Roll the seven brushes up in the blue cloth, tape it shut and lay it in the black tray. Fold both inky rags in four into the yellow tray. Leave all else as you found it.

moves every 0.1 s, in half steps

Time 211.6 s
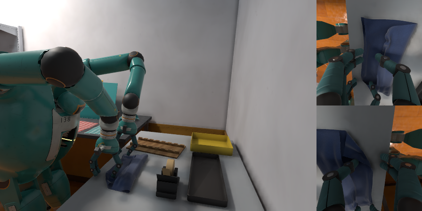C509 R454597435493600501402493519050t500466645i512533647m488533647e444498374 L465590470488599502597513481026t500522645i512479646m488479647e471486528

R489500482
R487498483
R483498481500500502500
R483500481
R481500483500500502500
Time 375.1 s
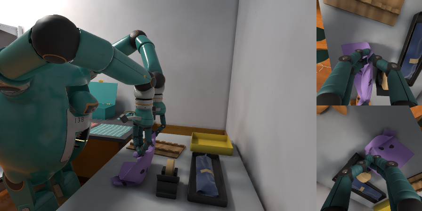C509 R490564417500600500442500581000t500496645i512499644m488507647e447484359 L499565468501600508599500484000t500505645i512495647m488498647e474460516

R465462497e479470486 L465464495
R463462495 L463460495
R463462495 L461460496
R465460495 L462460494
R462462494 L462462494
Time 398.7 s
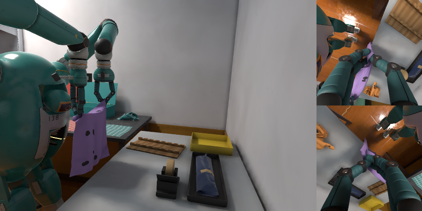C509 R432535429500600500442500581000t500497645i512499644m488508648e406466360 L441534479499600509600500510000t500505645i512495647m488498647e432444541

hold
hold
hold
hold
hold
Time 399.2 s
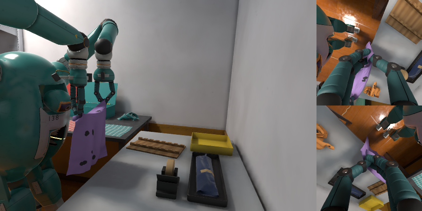C509 R432535429500600500442500581000t500497645i512499644m488508648e406466360 L441534479499600509600500510000t500505645i512495647m488498647e432444541

hold
hold
hold
hold
hold
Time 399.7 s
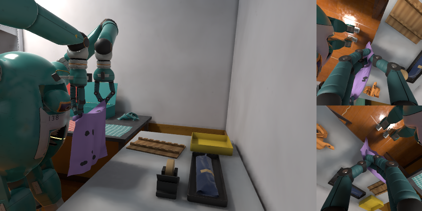C509 R432535429500600500442500581000t500497645i512499644m488508648e406466360 L441534479499600509600500510000t500505645i512495647m488498647e432444541

hold
hold
hold
hold
hold
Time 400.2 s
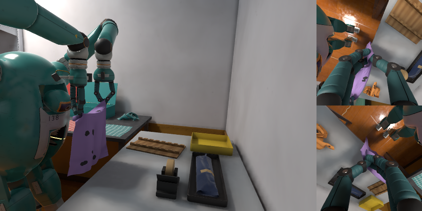C509 R432535429500600500442500581000t500497645i512499644m488508648e406466360 L441534479499600509600500510000t500505645i512495647m488498647e432444541

hold
hold
hold
hold
hold
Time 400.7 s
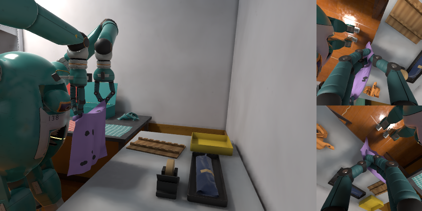C509 R432535429500600500442500581000t500497645i512499644m488508648e406466360 L441534479499600509600500510000t500505645i512495647m488498647e432444541

hold
hold
R498502501 L498502501
R494504502 L496504501
R490508501 L492508501
R488512502 L488512502
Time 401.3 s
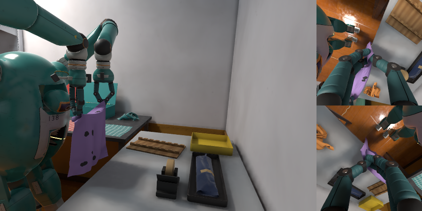C509 R431536430500600500442500581000t500497645i512499644m488508648e406466360 L440535479499600509600500510000t500505645i512495647m488498647e432444541

R484514501 L484514503
R482516502 L482516504
R484520503 L486518502
R488524502 L490522501
R492528503 L494528500
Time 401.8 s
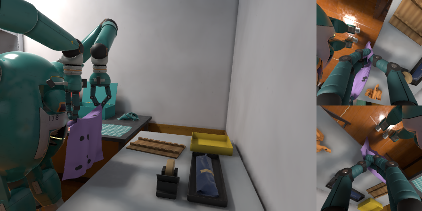C509 R427541430500600500442500581000t500497645i512499644m488508648e407468360 L437540480499600509600500510000t500505645i512495647m488498647e433444539

R496530501 L497532499
R500534500 L500534500
R502534499 L502534499
R508530499 L508530497
R516526497 L516526499
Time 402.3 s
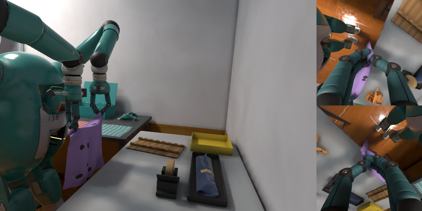C509 R427550430500600500442500581000t500497645i512499644m488508648e410472360 L437549479499600509600500510000t500505645i512495647m488498647e437447535

R528522495e509508503 L528522497
R536518494 L538518494
R542514493 L544514494
R547510491 L548508493
R550510492 L550510492e513516496
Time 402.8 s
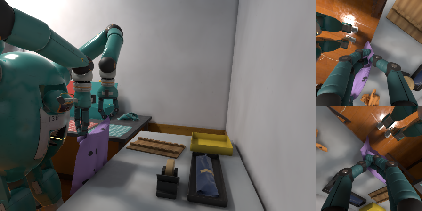C509 R437555428500600500442500581000t500497645i512499644m488508648e413475361 L447553478499600509600500510000t500505645i512495647m488498647e441452534

R550510492 L553512493e511514490
R548512493 L551512494e514518491
R548516493 L550514492
R548516493499500498500 L550514492
R548514493 L550516492
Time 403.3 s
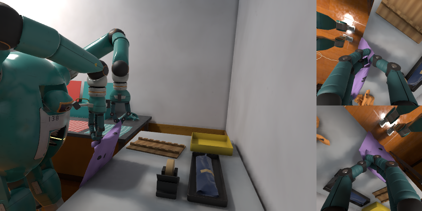C509 R449558427500600500442500581000t500497645i512499644m488508648e417479363 L460556476499600509600500510000t500505645i512495647m488498647e446458532

R546518491 L548518493
R546518491e514512512 L548518493
R546518493e515510514 L548518493
R548516493e515514514 L548518493
R546520493e515518514 L548518493
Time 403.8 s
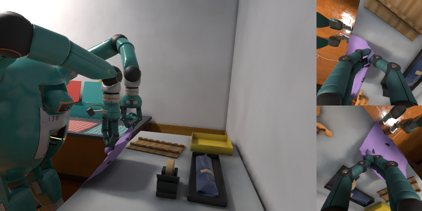C509 R463563424500600500442500581000t500497645i512499644m488508648e421483366 L474562474499600509600500509000t500505645i512495647m488498647e450465529

R546518491e515518514 L548518493
R544518492e516518516 L546518493
R544520492e518518515 L544518494
R542516494 L544516494
R540518493 L540520495
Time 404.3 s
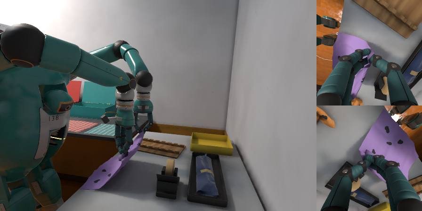C509 R475568422500600500442500581000t500497645i512499644m488508648e426488370 L486567472499600509600501509000t500505645i512495647m488498647e454474524

R540516493 L540514493
R536518494 L538514494500498500500
R534516495 L536516494
R530512494 L530512496
R520510496 L520508498
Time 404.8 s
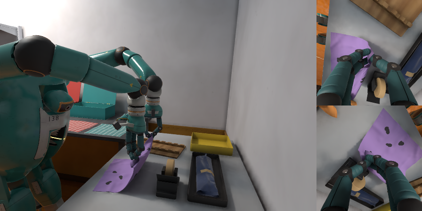C509 R485572421500600500442500581000t500497645i512499644m488508648e429493374 L496571470498600508599501510000t500505645i512495647m488498647e456482520

R512506498 L514504498
R506502500
L502502499
hold
hold
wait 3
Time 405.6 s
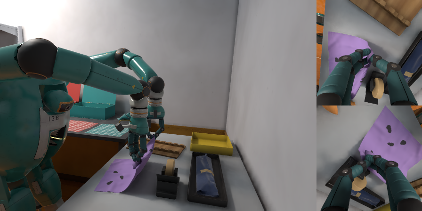C509 R486573421500600500442500581000t500497645i512499644m488508648e430494375 L498571469499600508600500510000t500505645i512495647m488498647e456483519

R497502499 L494502502501500497500
R493504498 L488506502501502497500
R487510498500498500500 L479508501501502496500
R483512499 L471512501500502494500
R479516499500498500500 L465516501499504492500
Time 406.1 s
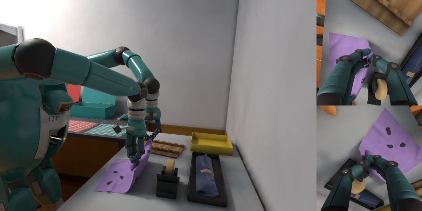C509 R484575420500600500441500581000t500497645i512499644m488508648e429495374 L494573470502600509600497509000t500505645i512495647m488498647e456480520

R476518497500498500500e492498490 L458520501501506489500
R473520496501496502500e492498488 L456520500501504489500
R472518499 L456520500501504489500
R470522499 L454524502501504489500
R470518499 L456522502499504490500
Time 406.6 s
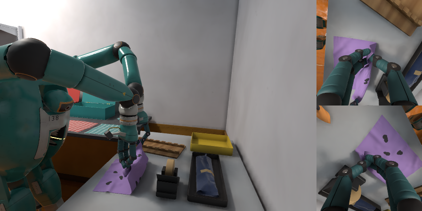C509 R477580420500600500439500580000t500497645i512499644m488508648e427495370 L483579470513599509599487505000t500505645i512495647m488498647e453474520

R468518500 L458524501499504490500e488478477
R466520501 L458528501499504490500e486482469
R467522502 L458526501500504487500e492492477
R469520502 L461524502498502488500e498502488
R468526500 L461530502499502490500e501508485
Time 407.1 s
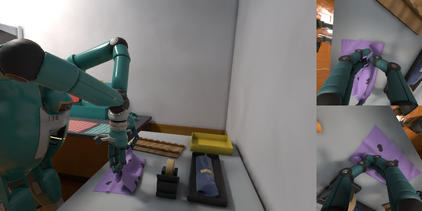C509 R468586420500600500439500579000t500497645i512499644m488508648e425496367 L471586471523597508597476502000t500505645i512495647m488498647e451471514

R475514502 L467522502499502490500e500508487
R475516502 L469522502499502490500e507518496
R479516501 L471522501499504490500e507520496
R484516501 L475522502499504492500e504516488
R484514501 L477518501497502492500e501512485
